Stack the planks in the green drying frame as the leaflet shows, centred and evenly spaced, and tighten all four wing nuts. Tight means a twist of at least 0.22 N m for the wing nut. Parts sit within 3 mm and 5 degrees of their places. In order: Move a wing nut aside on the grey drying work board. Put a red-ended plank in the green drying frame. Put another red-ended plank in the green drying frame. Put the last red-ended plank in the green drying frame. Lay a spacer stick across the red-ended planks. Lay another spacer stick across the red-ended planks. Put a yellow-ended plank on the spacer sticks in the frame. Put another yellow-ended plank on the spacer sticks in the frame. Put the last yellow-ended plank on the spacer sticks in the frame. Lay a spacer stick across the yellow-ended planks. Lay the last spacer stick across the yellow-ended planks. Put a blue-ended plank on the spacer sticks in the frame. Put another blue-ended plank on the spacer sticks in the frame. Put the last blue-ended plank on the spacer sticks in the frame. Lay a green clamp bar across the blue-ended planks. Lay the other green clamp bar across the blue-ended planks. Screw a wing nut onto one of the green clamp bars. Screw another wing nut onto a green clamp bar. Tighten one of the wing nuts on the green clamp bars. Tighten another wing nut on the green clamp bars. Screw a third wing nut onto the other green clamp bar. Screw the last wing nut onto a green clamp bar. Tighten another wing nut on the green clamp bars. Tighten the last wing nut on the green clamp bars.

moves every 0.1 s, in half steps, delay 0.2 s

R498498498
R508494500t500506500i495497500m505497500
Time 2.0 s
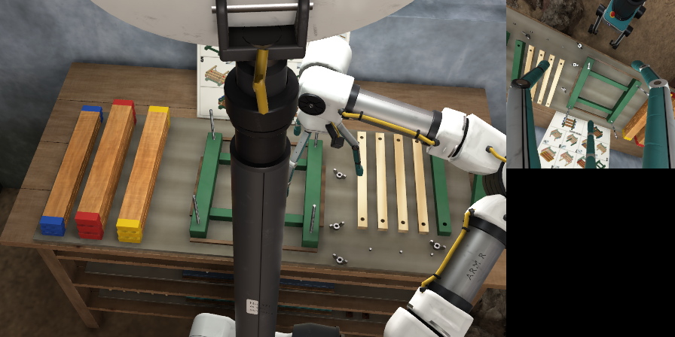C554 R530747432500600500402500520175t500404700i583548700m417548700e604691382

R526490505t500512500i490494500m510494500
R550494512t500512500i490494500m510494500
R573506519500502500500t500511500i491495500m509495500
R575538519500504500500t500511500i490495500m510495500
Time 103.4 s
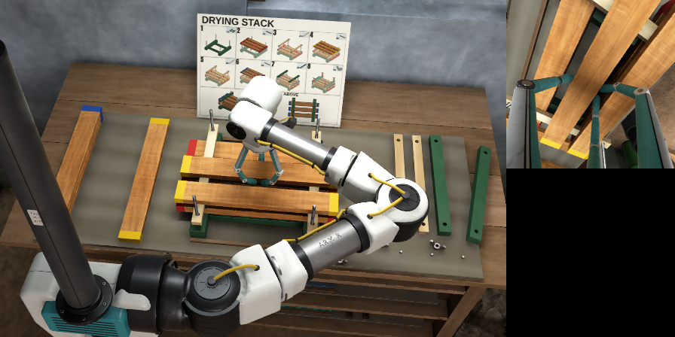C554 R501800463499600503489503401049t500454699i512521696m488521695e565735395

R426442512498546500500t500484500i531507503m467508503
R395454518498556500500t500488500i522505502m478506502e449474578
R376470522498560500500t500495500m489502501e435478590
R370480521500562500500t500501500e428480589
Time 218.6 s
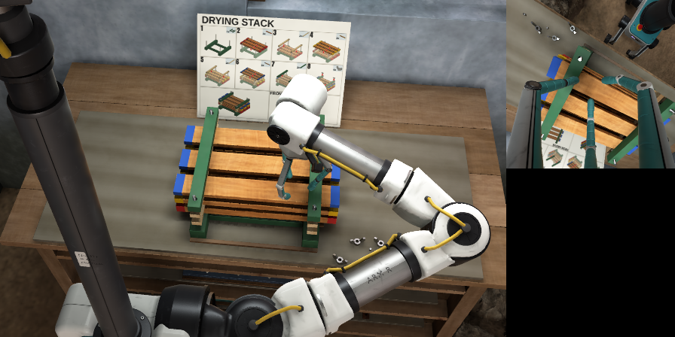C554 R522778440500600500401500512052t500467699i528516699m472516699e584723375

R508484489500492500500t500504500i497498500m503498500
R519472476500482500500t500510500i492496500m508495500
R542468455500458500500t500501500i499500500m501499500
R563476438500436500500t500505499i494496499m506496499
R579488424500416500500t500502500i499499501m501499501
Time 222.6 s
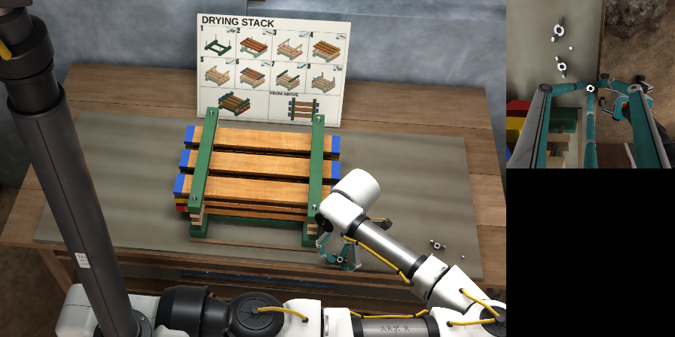C554 R550820414499600500445500417017t500486699i513508699m487507700e593735334

Rt500499500i496497500
Ri495496500m499500500
Rt500503499i499499499m502498499
Rt500507498i494496497m508495497
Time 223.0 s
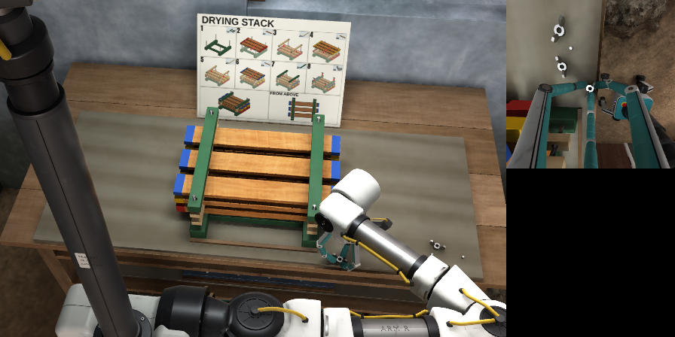C554 R550820414499600500445500417014t500485700i510506700m488508700e593735334

Rt500511497i489494495m513492495
Rt500511496i486492494m515491494
hold
hold
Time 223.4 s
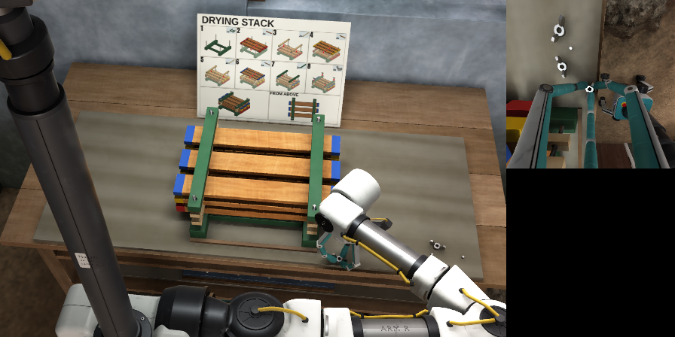C554 R550820414499600500445500417010t500488699i508505699m489507699e593735334

Ri488493495
hold
hold
R498482498
R496462497
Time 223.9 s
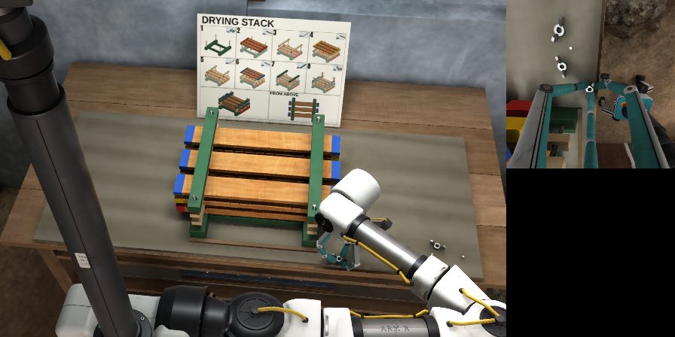C554 R550820414499600500445500417010t500488699i508505699m489507699e593735334

R496432499
R492408501
R486386502
R479372503
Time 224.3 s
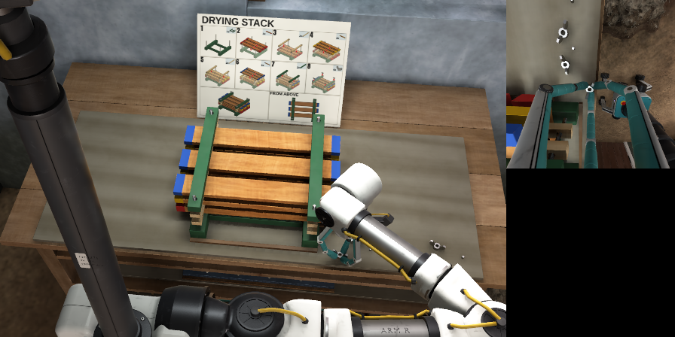C554 R550812414500600500445500417010t500488699i508505699m489507699e593734333

R467366506i487494495m515490494
R457368508
R442376512
R427384517
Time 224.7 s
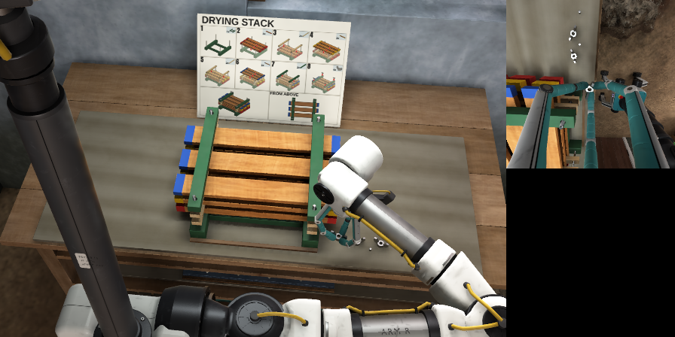C554 R546791415500600501445500417010t500488699i508505699m489507699e593732336

R410398522
R396412527
R383432529
R375450530
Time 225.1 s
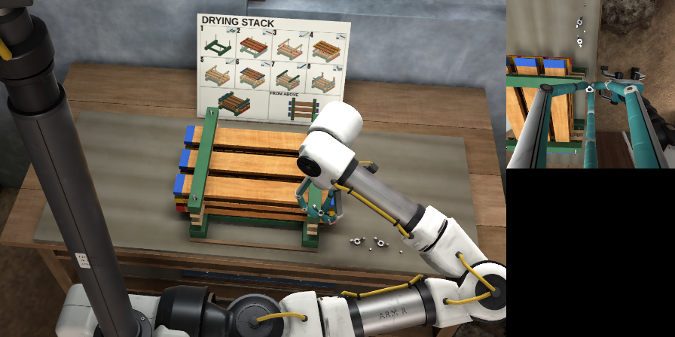C554 R533771419500600501445500417010t500488699i508505699m489507699e591728352

R369468531
R365482533
R365492533
R365498533
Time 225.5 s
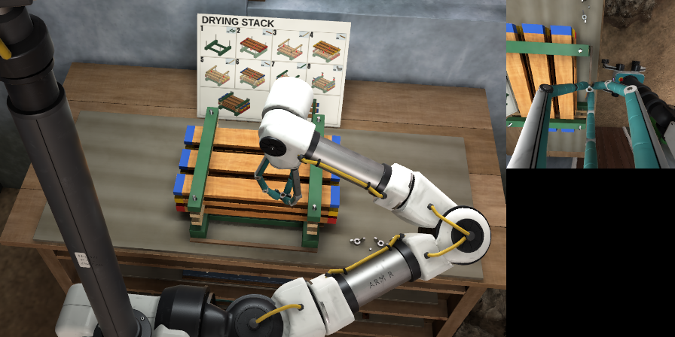C554 R511763424500600500445500417010t500488699i508505699m489507699e584723376

R365504533
R367508533i487495495
R373512532
R383516527
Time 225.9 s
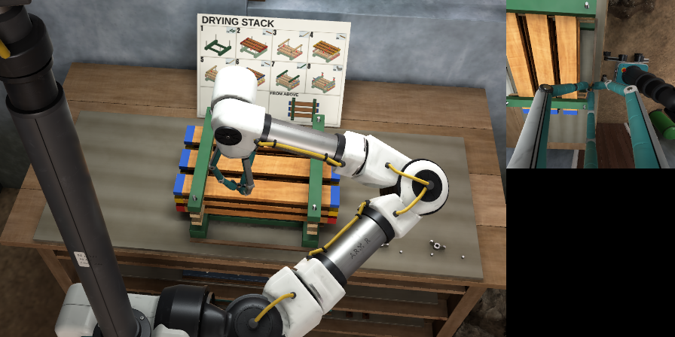C554 R487763431500600500445500417010t500488699i508505699m489507699e569720397

R402522521
R423528516e460428513
R450530510e482430496
R475522507e497452490
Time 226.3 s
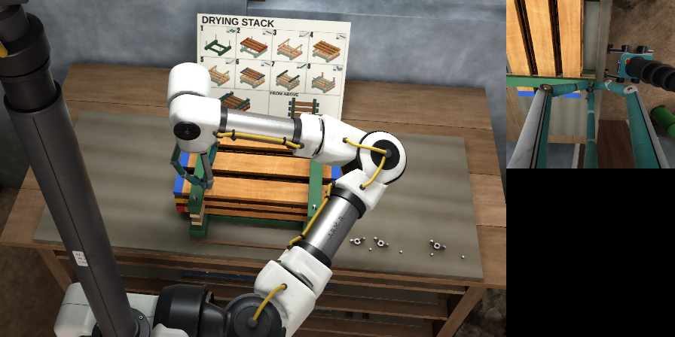C554 R468767436500600499445499417010t500488699i508505699m489507699e553719412

R488516500
hold
R498500498
hold
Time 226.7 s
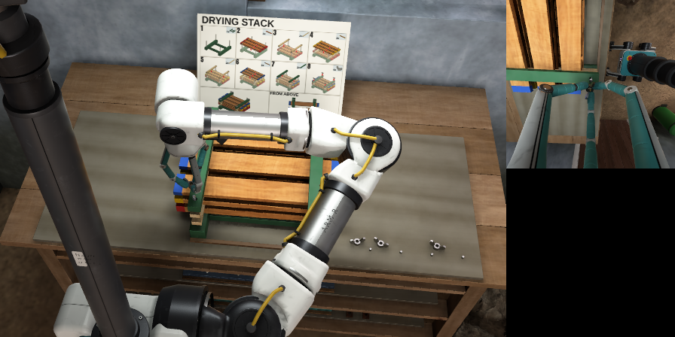C554 R463771437500600500445500417010t500488699i508505699m489507699e550710413

hold
hold
hold
hold
hold
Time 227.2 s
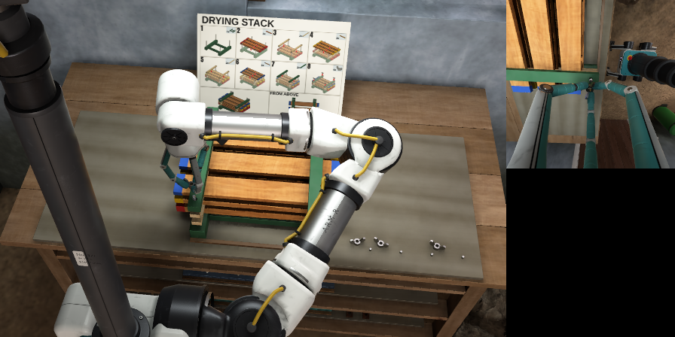C554 R463771437499600500445500417010t500488699i508505699m489507699e550711413

R496498499t500509497m516491493
hold
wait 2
R499510496499500504500
R501522496499502508500
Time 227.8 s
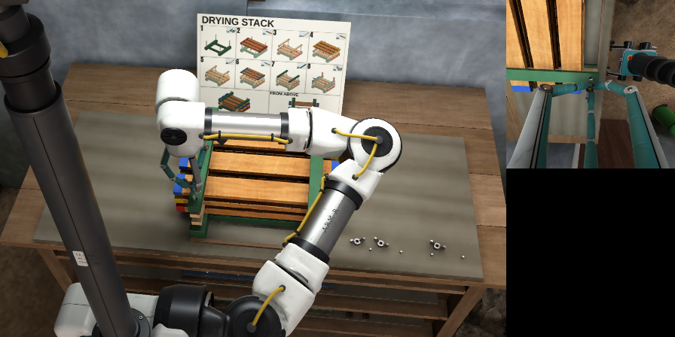C554 R463771437499600500445500417010t500488699i508505699m489508699e550711413

R503534494
R503538494501500506500
R499532496
R498524498
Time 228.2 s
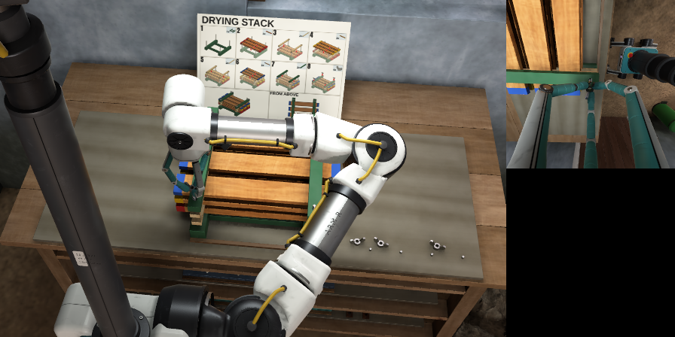C554 R463775437496600499444497417010t500488699i508505699m489508699e553714412

R498514498
R498512498
R498510498
R498510498
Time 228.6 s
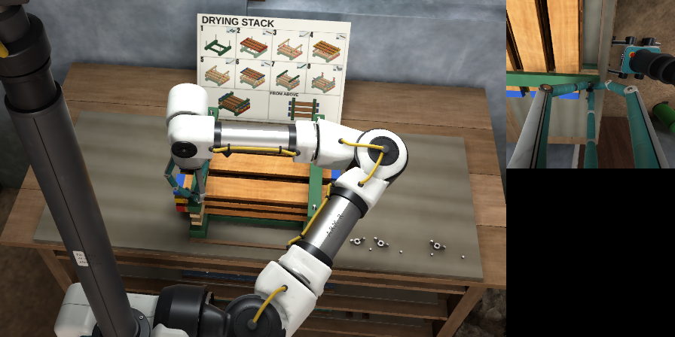C554 R463780437495600500445497417010t500488699i508505699m489508699e554717412

R496508499i487496496m516490493
R496506499
hold
R496500497
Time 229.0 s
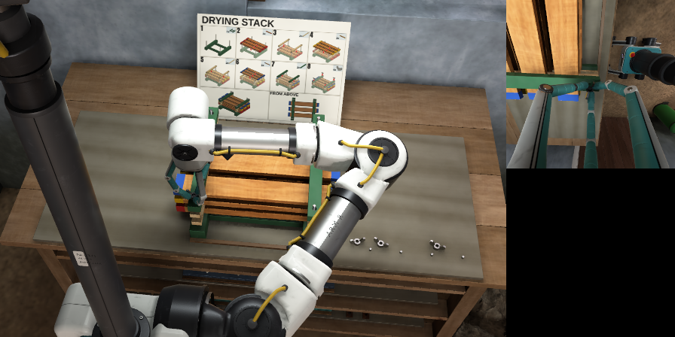C554 R463782437495600500445497417010t500488699i508506699m489507699e554718412

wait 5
R496498497500500498500t500504499i493498498m508495497
R495498495t500501500i500500501m500500501
R491496495499500496500t500499500i501501500m499501500
R489494492499500496500t500499500i501501500m499501500
